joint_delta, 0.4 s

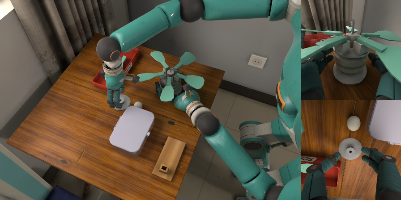R joints 108 37 -66 58 79 -88 -40, 656 -91 675, 1 1 -100, 11 99 1, 51, tips 0 -34 146, 12 34 147, -12 35 147. L joints 40 6 -33 105 -151 28 -113, 474 -170 678, 54 -83 -13, -84 -55 0, 87, tips 0 53 145, 12 -52 146, -12 -52 146. Torso joints 282. Base. Camera 460 447 1451, 9 -56 -82, -99 -9 -4

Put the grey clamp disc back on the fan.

R484492498487491518490467t500515500i500480500m500482500 L500500500500500500500469t500493500i500512500m500511500 B500500500
